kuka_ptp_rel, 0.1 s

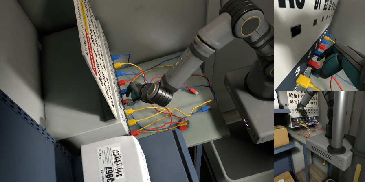R joints 10 26 18 105 -73 51 157, 563 -69 993, 51 -2 -86, -2 -100 1, 16, tips 11 19 104, 13 59 105, 6 37 57. Torso joints 579. Base. Camera 509 484 1883, 2 -55 -84, -96 23 -17

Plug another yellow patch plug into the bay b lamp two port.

PTP_REL {A1 0.58, A2 -2.56, A3 0.39, A4 1.81, A5 1.74, A6 0.15, A7 -1.40}
GRIP(14.7)
SET_middle({middle_x 0.0, middle_y -0.1, middle_z 1.1})
